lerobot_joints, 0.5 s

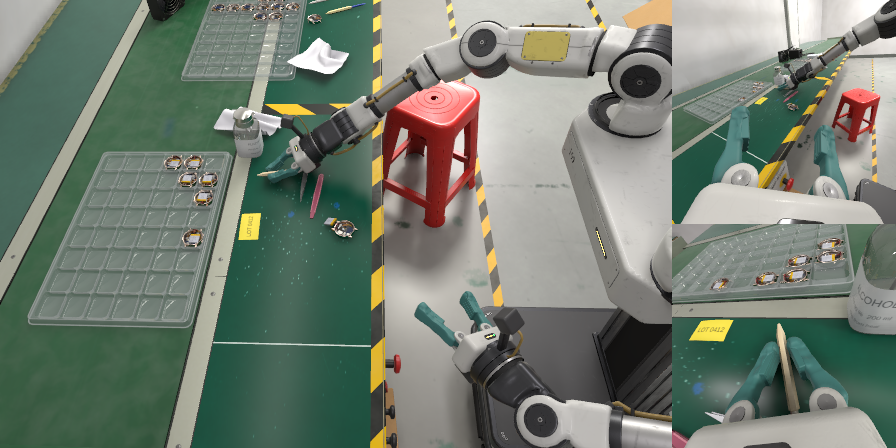R joints 30 94 46 49 77 10 38, 737 -213 768, 84 29 -45, 32 -95 0, 8. L joints 103 82 68 122 15 43 37, 415 226 945, 53 -85 -7, -80 -47 -39, 72. Torso joints 611. Camera 522 625 1608, 6 -64 -77, -100 -5 -4
{"right_j1.pos": 30.2, "right_j2.pos": 93.8, "right_j3.pos": 46.3, "right_j4.pos": 49.2, "right_j5.pos": 77.2, "right_j6.pos": 9.8, "right_j7.pos": 37.9, "right_grip.pos": 11, "left_j1.pos": 103.4, "left_j2.pos": 82.1, "left_j3.pos": 67.7, "left_j4.pos": 122.4, "left_j5.pos": 15.1, "left_j6.pos": 42.5, "left_j7.pos": 36.9, "left_grip.pos": 100, "t1.pos": 610.9}

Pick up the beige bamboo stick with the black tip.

{"right_j1.pos": 56.4, "right_j2.pos": 90.1, "right_j3.pos": 61.5, "right_j4.pos": 82.1, "right_j5.pos": 68.0, "right_j6.pos": -9.3, "right_j7.pos": 29.2, "right_grip.pos": 0, "left_j1.pos": 103.4, "left_j2.pos": 82.2, "left_j3.pos": 67.6, "left_j4.pos": 122.4, "left_j5.pos": 15.1, "left_j6.pos": 42.5, "left_j7.pos": 36.9, "left_grip.pos": 83, "t1.pos": 611.0}
